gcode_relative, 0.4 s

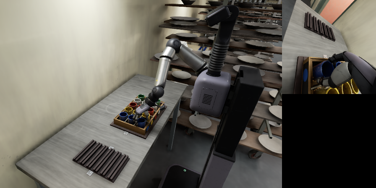R 359 171 66, -2 2 -100, 71 71 0, 42, tips 13 11 104, 20 65 106, 5 65 106, -8 36 46. Base. Camera 37 860 696, 37 -78 -50, -89 -45 4

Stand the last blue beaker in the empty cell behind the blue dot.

G91 G1 X0.0 Y0.0 Z0.0 A0.0 B0.0 C0.0 S41.6
M100 (thumb) -0.3 -13.2 1.5
M100 (index) 0.7 6.7 0.7
M100 (middle) 0.0 6.7 1.2
